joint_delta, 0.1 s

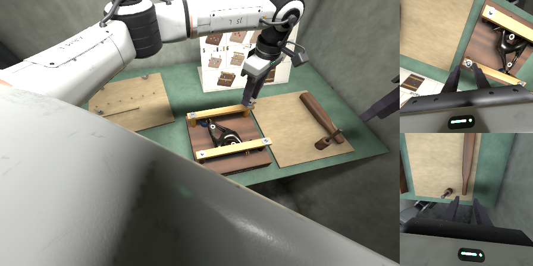R joints 100 24 -117 43 -67 82 -23, 629 -298 163, 0 0 -100, 61 -79 0, 44. L joints 85 12 -86 65 -95 91 -56, 553 57 131, 0 0 -100, -95 33 0, 40. Torso joints 367. Base. Head 28 59. Camera 130 31 540, 46 24 -86, 46 -89 0

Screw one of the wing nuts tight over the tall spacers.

R499499500497500500498500 L502485502433499498543500 B500500500
